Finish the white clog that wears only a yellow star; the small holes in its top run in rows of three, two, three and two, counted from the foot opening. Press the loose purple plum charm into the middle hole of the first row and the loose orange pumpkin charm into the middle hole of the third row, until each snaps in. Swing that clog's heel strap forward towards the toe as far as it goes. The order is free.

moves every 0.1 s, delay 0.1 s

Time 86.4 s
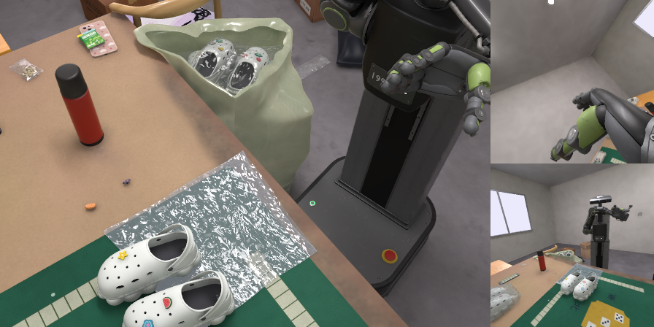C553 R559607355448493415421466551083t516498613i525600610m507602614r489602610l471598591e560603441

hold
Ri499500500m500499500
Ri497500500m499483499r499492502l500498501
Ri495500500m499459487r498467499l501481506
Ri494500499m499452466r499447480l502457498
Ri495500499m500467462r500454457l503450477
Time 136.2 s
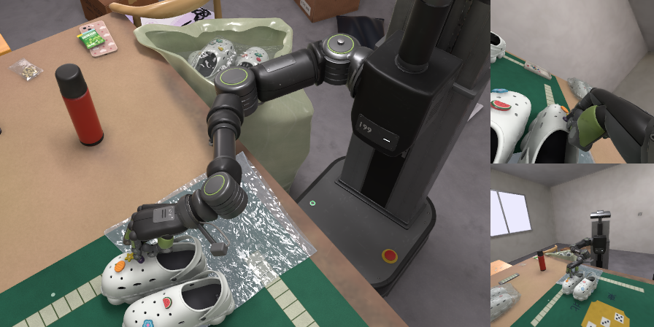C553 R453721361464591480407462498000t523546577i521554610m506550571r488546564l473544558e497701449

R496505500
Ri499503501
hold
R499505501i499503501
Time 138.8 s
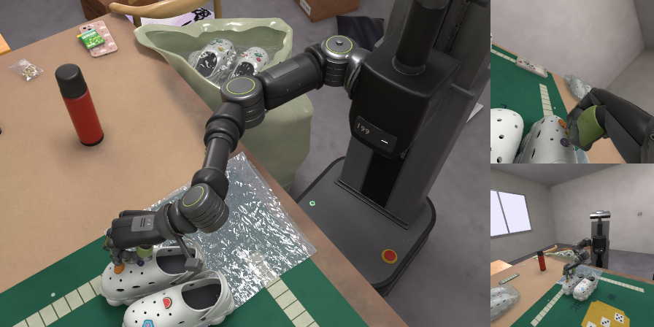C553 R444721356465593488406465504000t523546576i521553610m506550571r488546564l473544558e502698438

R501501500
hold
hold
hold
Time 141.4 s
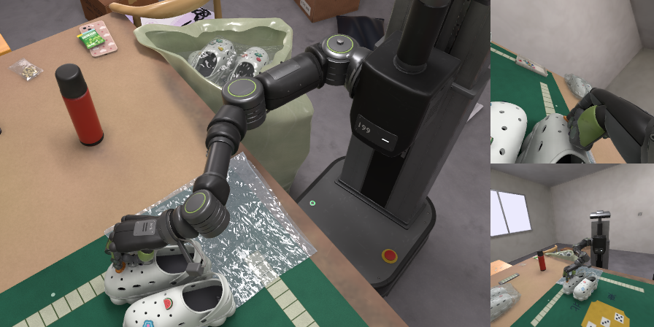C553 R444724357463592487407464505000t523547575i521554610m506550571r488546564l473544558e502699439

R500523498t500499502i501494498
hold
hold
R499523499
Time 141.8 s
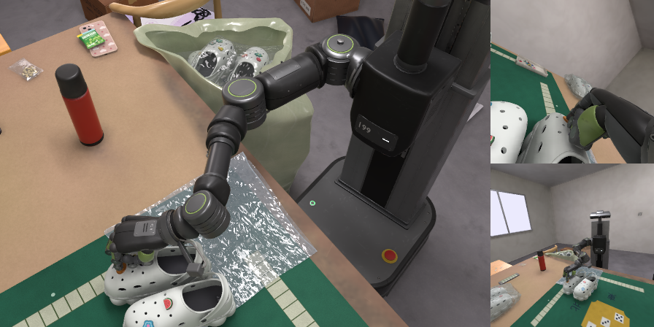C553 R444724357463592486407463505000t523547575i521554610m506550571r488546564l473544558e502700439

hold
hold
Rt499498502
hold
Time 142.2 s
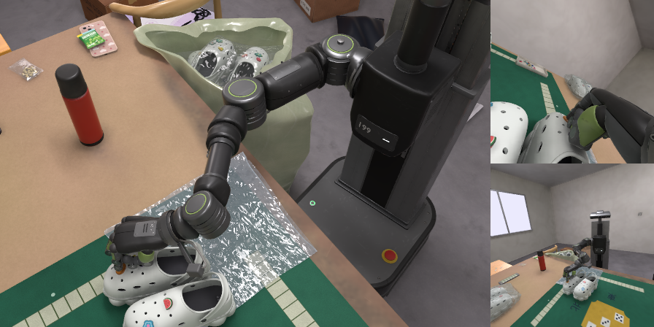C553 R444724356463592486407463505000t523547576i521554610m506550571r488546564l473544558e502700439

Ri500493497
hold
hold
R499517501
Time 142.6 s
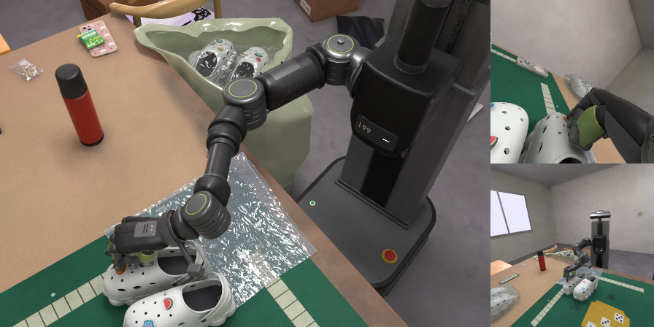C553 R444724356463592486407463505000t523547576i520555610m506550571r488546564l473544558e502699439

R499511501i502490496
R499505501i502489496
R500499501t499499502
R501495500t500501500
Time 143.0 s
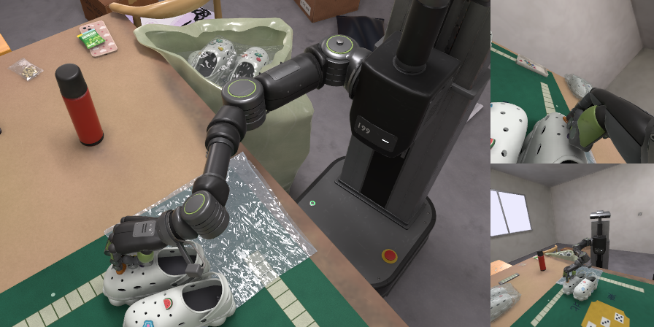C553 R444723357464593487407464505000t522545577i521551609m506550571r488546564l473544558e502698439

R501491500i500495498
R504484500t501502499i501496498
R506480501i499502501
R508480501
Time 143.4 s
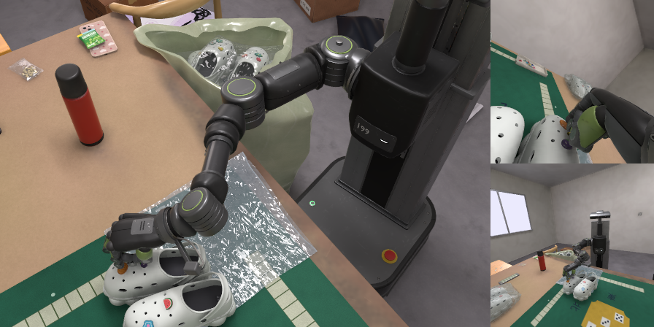C553 R444719356465593488406465504000t522544577i522547608m506550571r488546564l473544558e502696438

R507483502i499505502
R504489501
hold
Rt500501499
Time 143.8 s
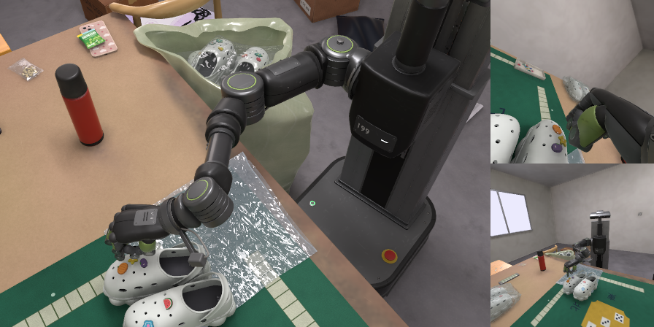C553 R446714357465593488406465504000t523545577i521553610m506550571r488546564l473544558e502694439

hold
hold
R507500501
R514502502
R522504503
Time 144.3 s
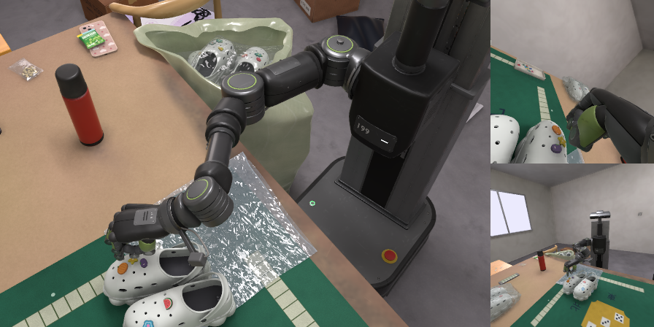C553 R447714357465593488406465504000t522546577i521553610m506550571r488546564l473544558e502694439

R525506503499500499500
R520509502
R511511502
R505509500
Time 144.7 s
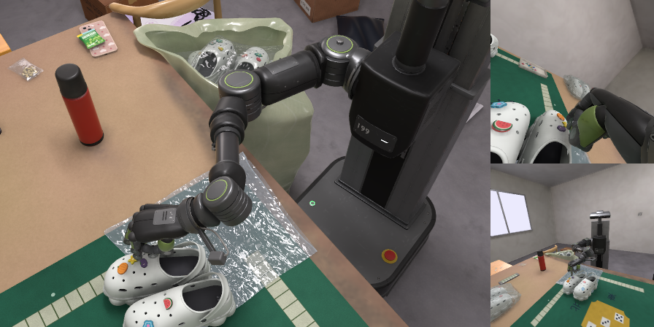C553 R455717358465593487406466505000t522546577i521553610m506550571r488546564l473544558e500696442

R502505500
hold
hold
hold
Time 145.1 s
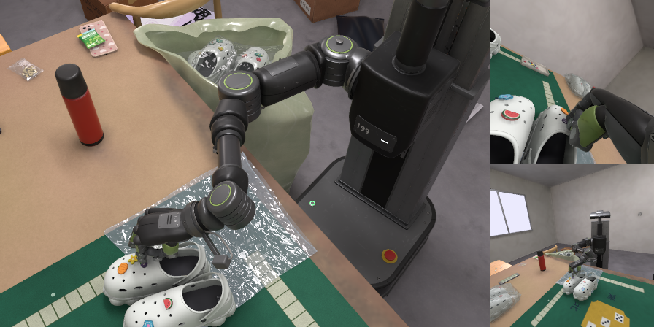C553 R456719358466593487406466505000t522546577i521553610m506550571r488546564l473544558e500697442

R501501500
R501502500
R501504500
R500505501
R501506501
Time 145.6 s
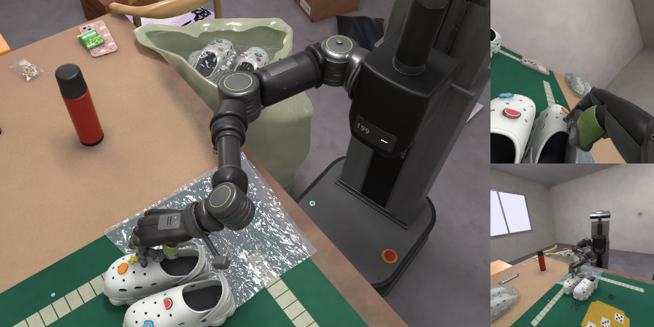C553 R456720358465593487406466505000t522546577i521553610m506550571r488546564l473544558e500697442

R501508500
R501508500
hold
Ri500498499
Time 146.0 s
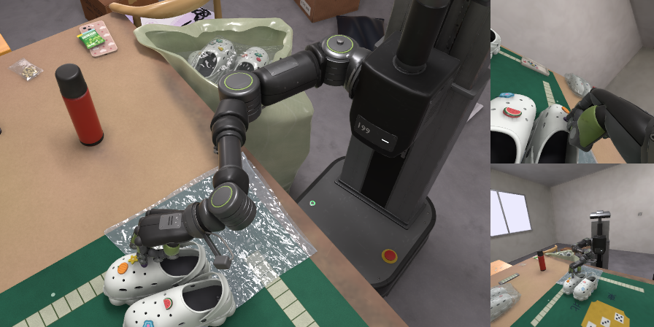C553 R456720358465593486406465505000t523546576i521554610m506550571r488546564l473544558e500697442

hold
hold
Ri500499500
R500509500i499500500
R500512500i500499500
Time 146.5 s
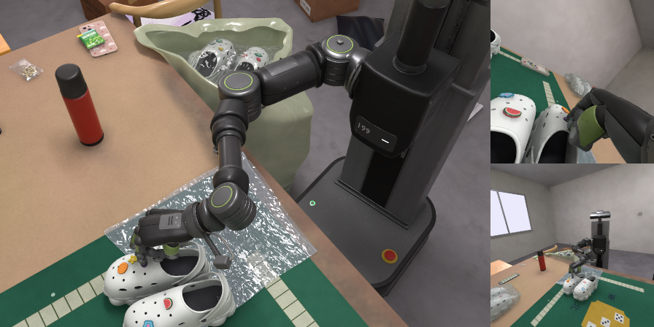C553 R456720358465593486406465505000t523546576i520555611m506550571r488546564l473544558e500697442

R500514500i501496499
R499516501i501495498
R499517500i501494498
R499517500
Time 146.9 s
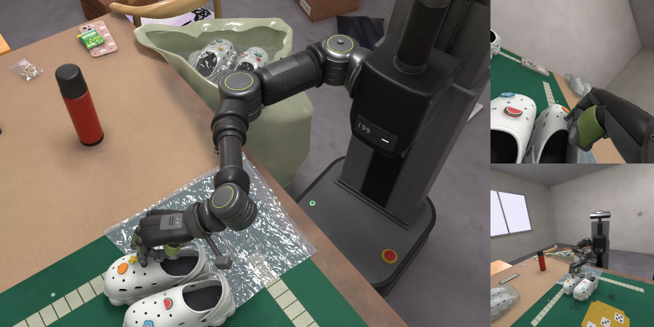C553 R456720358464592486407464505000t523546576i521556611m506550571r488546564l473544558e500698442

hold
hold
R499520500i501493497
R499522500i501492497
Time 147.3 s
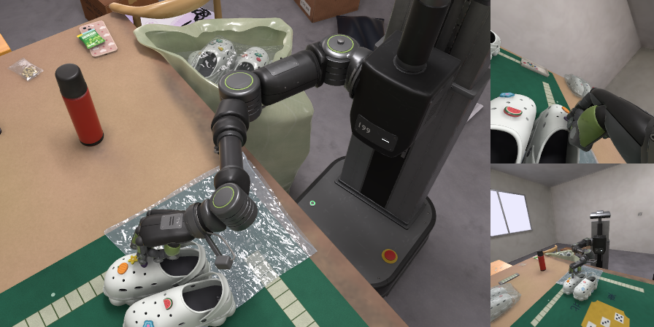C553 R456721358464592485407464505000t523546576i521556611m506550571r488546564l473544558e500698442

R499523500
R499523500i501490497
hold
Ri502489496
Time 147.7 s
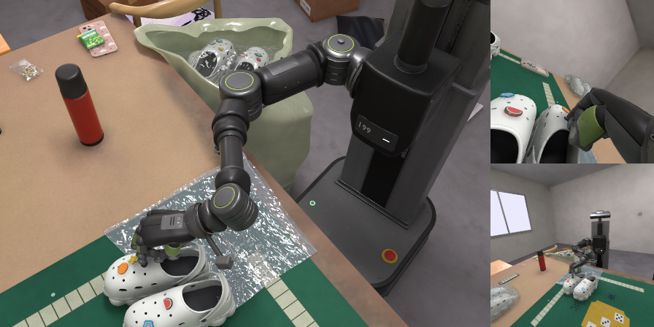C553 R456721358463592485407463506000t523546576i520556611m506550571r488546564l473544558e500698443

hold
Ri502490496
R500523500
R501525499i501490496
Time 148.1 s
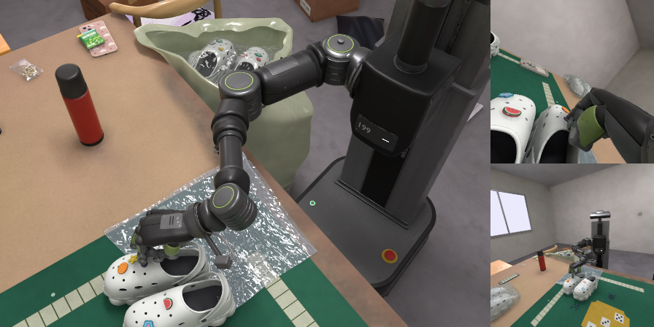C553 R456721358463592485407464506000t523546576i521554610m506550571r488546564l473544558e500698443

R501527499
hold
hold
hold
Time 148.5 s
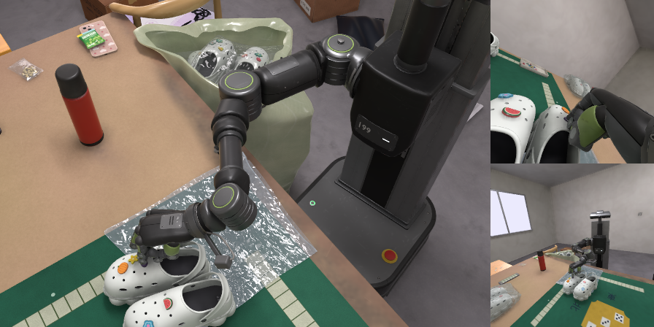C553 R456721358463591484407463506000t523546576i521554610m506550571r488546564l473544558e500698443

R501521500
R501515500
R501509499i502490496
R501503499
R502498500
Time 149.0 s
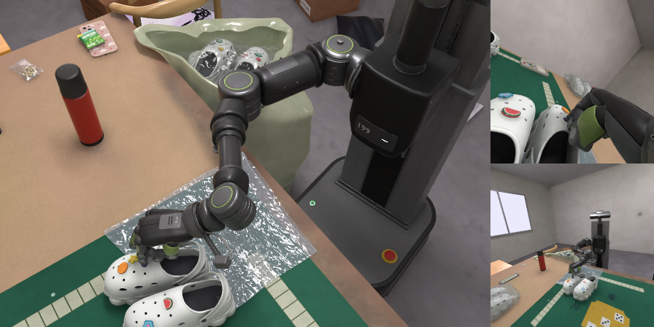C553 R456720358465592486407465505000t523545576i521552610m506550571r488546564l473544558e500697442

R502493500i501491496
R502486502
R500481505i500495498
R498482509i498503501
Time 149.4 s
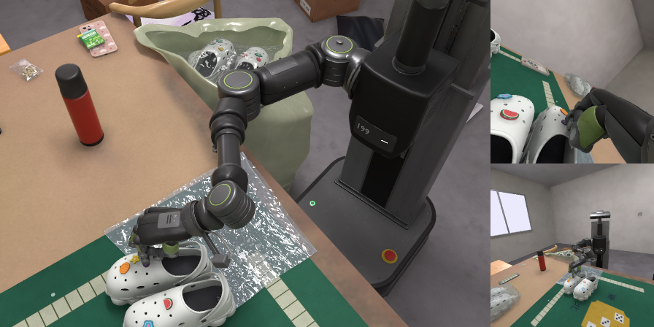C553 R456717359466593487406466505000t522544576i523548608m506550571r488546564l473544558e500695443

R497486510i499501500
R499492507i499502501
R500496503i500501501
Re500504500
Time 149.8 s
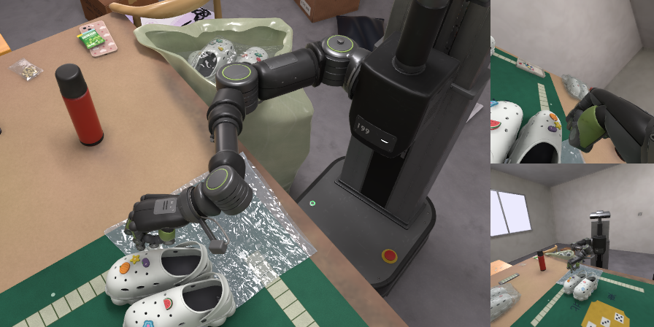C553 R455713362466593487406466505000t522545576i521550609m506550571r488546564l473544558e499693445

R501499500i500502501
Ri500501500
hold
Ri499500500
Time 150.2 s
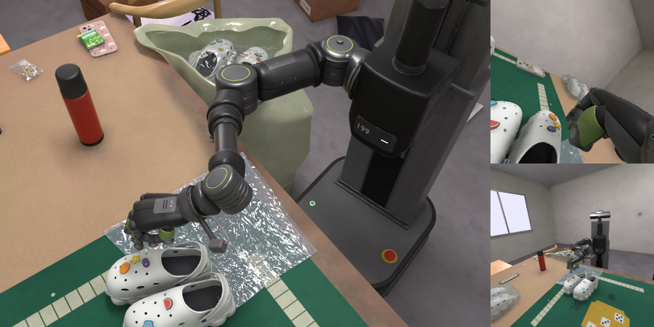C553 R454713362466593487406466505000t523546576i521552610m506550571r488546564l473544558e499694445

hold
hold
R502504494
R504509488
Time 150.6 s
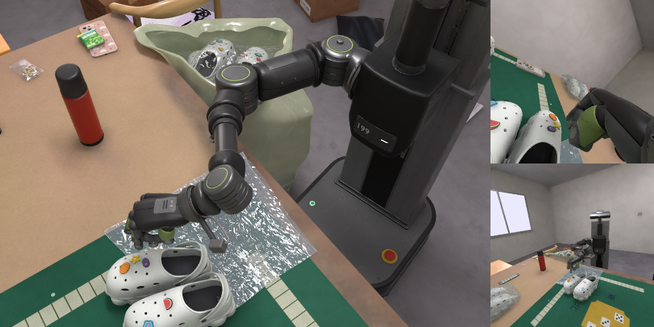C553 R455713361466593487406466505000t523546576i521553610m506550571r488546564l473544558e499694444

R505513486501500501500
R505514489
R504511495
R504506498
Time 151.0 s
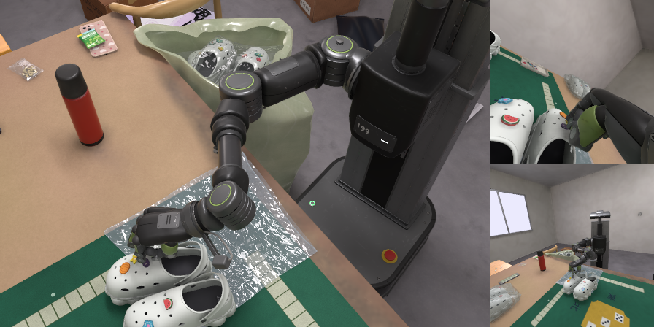C553 R456718357465593488406465504000t523546576i521553610m506550571r488546564l473544558e501696440

hold
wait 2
R501501501
R502503501
R502504501500500499500
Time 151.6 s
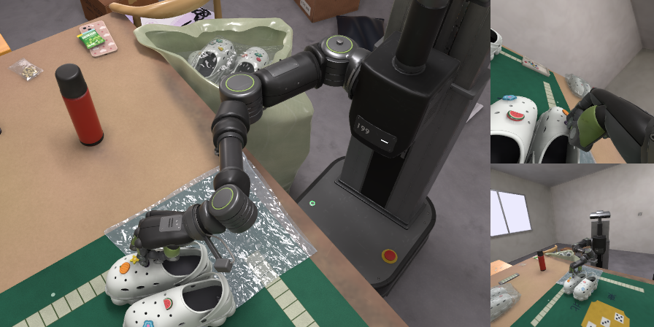C553 R457719357465593488406465505000t523546576i521553610m506550571r488546564l473544558e501697441

R502503500
R502501500i500499500
R501498500
hold
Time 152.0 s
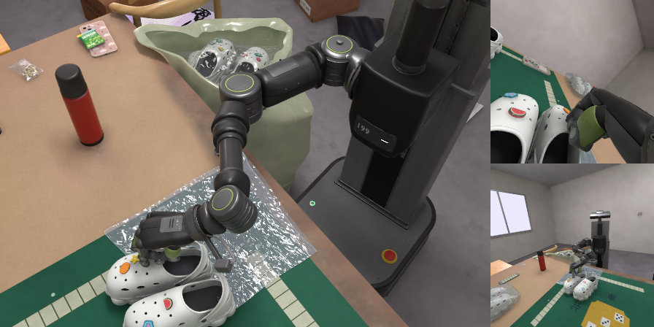C553 R457720357466593488406466505000t523546576i521554610m506550571r488546564l473544558e501697441

R501499500
hold
Ri500499500
hold
Ri500498499
R500500500
R499500499
R498501499
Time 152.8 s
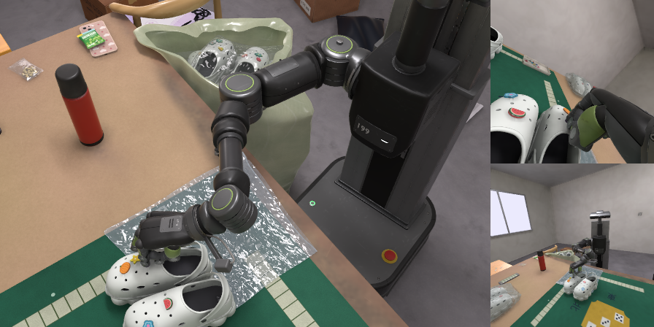C553 R456720357466593488406466505000t523545576i521552609m506550571r488546564l473544558e501697440

Ri500501500
hold
hold
R500496501500500501500
R500491502
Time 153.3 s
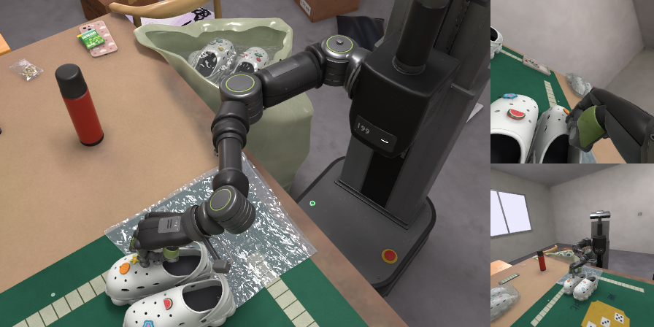C553 R456720357466593488406466504000t523545576i521551609m506550571r488546564l473544558e501696440

R500484508
R500480514
R500482515
R499488511
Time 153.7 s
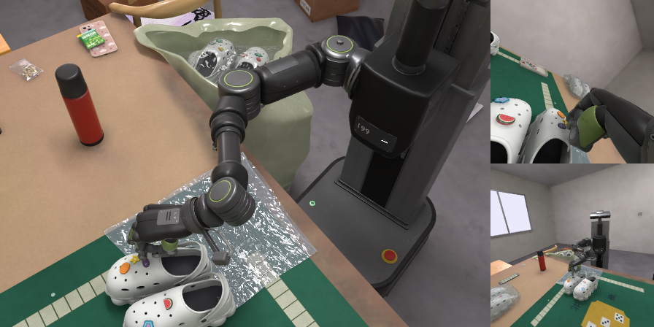C553 R455714361465593488406465504000t523545576i521551609m506550571r488546564l473544558e499694444

R500494505
hold
hold
hold
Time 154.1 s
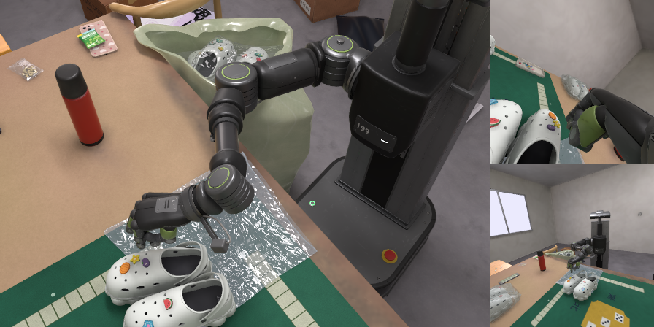C553 R455712362465593488406466504000t523545576i521551609m506550571r488546564l473544558e499694445

hold
R509494501499499502500
R517490502499498503500
R523491502499495507500
R526497501499493510500
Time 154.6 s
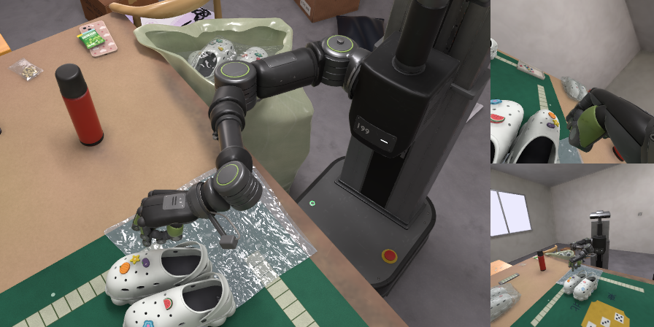C553 R460710363461591486408461502000t523545576i521551609m506550571r488546564l473544558e498693448

R530501501498491513500
R533502501498489515500
R534502502498489516500
R535502501498489516500
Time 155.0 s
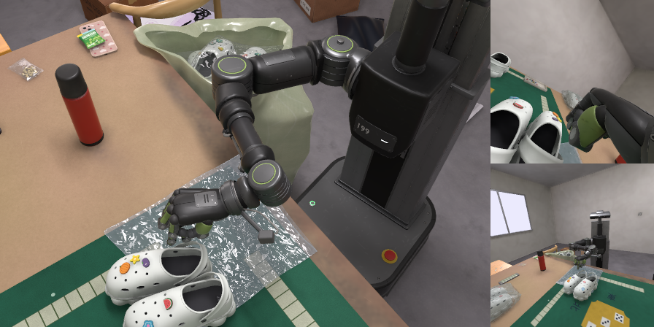C553 R472710363447581477418444491000t523545576i521551609m506550571r488546564l473544558e496695453

R535502501497489516500
R535502501497489516500
R534505501498489515500
R532510501499490514500
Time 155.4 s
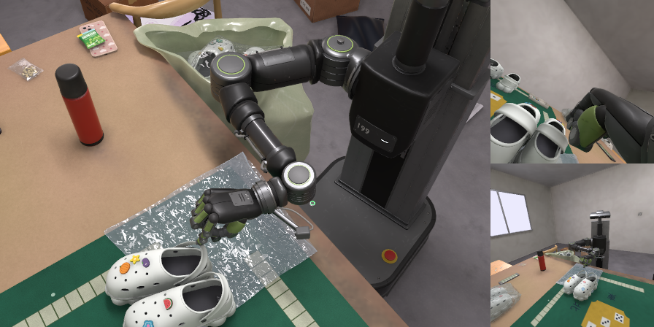C553 R487712364434565463437425481000t523545576i521551609m506550571r488546564l473544558e495695455

R523524501499493510500
R510535500
R495532499
R486520498e500510504
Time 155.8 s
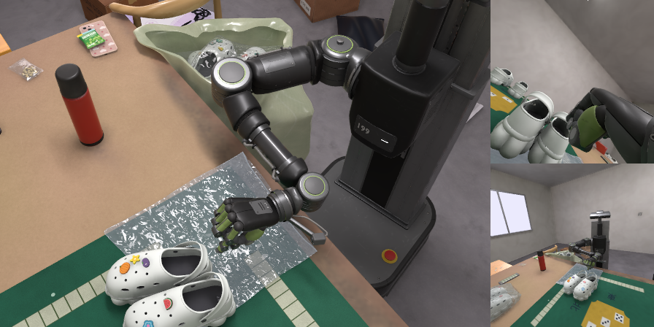C553 R490723364432561460443421479000t523545576i521551609m506550571r488546564l473544558e495699454

R485509498
R489504499
R495502499
hold
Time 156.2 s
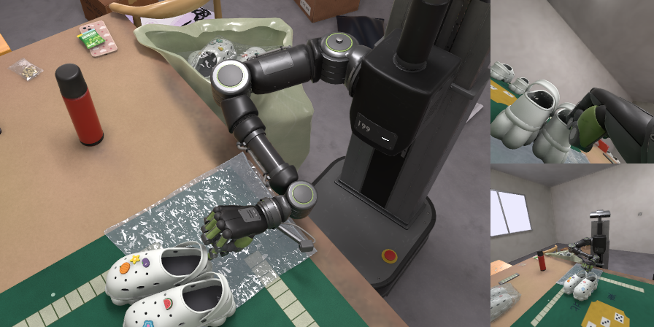C553 R485725363432561460442421479000t523545576i521551609m506550571r488546564l473544558e495701455

hold
hold
R500495500
R499492500501499498500
R496488500502499496500
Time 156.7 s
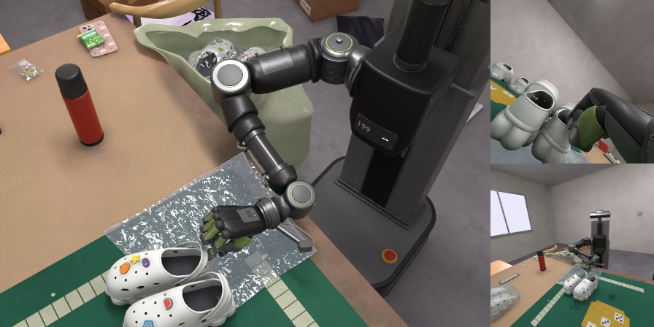C553 R485724363432562460442422478000t523545576i521551609m506550571r488546564l473544558e495700456

R494486499502500495500
R491484498503500494500
R488483498503500492500i499502501
R484483498503500491500
